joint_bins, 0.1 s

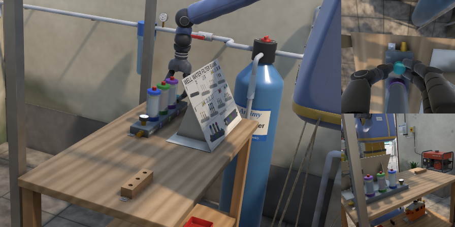R joints 85 55 -114 72 -60 5 -71, 803 -620 73, 2 0 -100, -100 -1 -2, 20, tips 0 -22 175, 15 20 178, -15 22 178. Torso joints 879. Base. Camera -21 1427 798, 36 -87 -35, -91 -41 8

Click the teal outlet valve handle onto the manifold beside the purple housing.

127 127 128 127 129 128 128 8 128 128 128 128 128 128 128 128 128 128 128 128 128
